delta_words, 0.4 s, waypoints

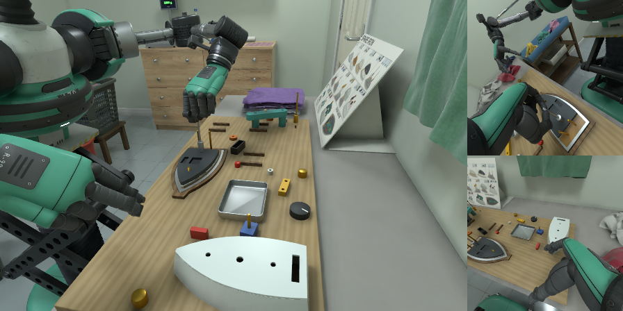R -193 210 292, -4 80 59, 96 20 -19, 96, tips 15 -9 124, 23 102 126, 7 103 125, -10 40 66, -21 39 60. L -93 239 607, -8 100 -1, 54 5 84, 0, tips 19 -38 106, 19 -52 108, 7 -45 63, -10 -43 56, -22 -42 51. Base. Camera 364, -2 48 88, 100 4 0

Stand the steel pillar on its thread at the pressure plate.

R right 0t500500500i500502500m500500500r500501499l500500500 L left 6 down 2 cw 54t501482489i504517487r501501501l500500500 B500499500
